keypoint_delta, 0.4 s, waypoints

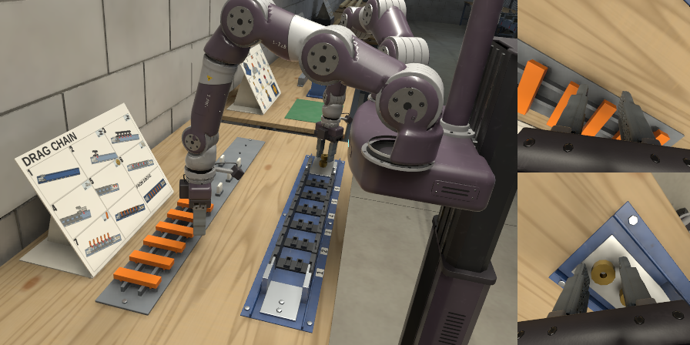R 290 628 1463, 0 100 1, 68 1 -73, 41. L -103 575 877, 0 100 0, 13 0 -99, 42. Base. Camera 656, 3 44 90, 100 -7 0

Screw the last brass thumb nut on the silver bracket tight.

R500500500483500474516500526 L500500500500500500500500500
